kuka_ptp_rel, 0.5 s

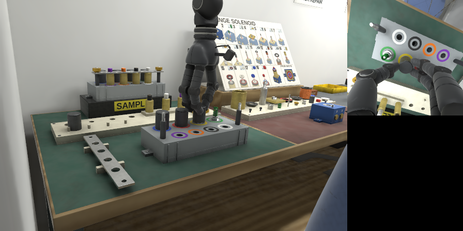R joints 121 25 -114 125 -66 17 79, 593 -39 102, -1 0 -100, -32 95 1, 25, tips 0 -25 176, 15 23 178, -15 23 178. Torso joints 604. Base. Camera 55 386 268, 81 -51 -28, -52 -85 4

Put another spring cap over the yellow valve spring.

PTP_REL {A1 -0.65, A2 0.63, A3 0.97, A4 0.46, A5 -0.58, A6 -0.66, A7 49.44}
GRIP(10.3)
